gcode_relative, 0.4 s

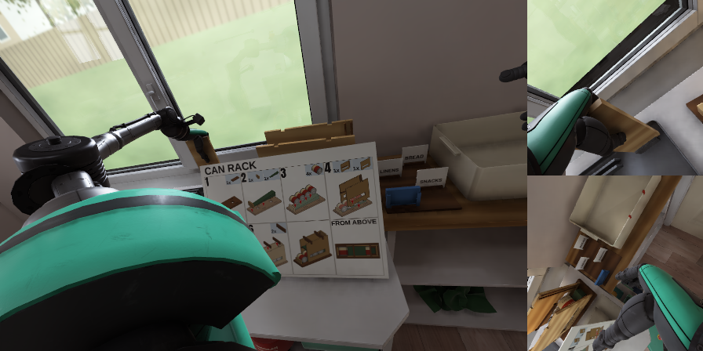R 619 216 341, -39 79 -47, 65 -12 -75, 96, tips 15 -12 123, 21 106 124, 4 106 125, -13 107 122, -28 104 102. L 236 852 182, 0 0 -100, -66 -75 1, 5, tips 15 -33 125, 21 -52 126, 4 -52 124, -12 -50 122, -28 -51 109. Base. Head 63 27. Camera 168 83 520, 26 80 -54, 86 -45 -25

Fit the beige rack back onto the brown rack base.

T2 G91 G1 X19.7 Y-16.1 Z52.9 A-1.2 B3.6 C-6.9 S0.0
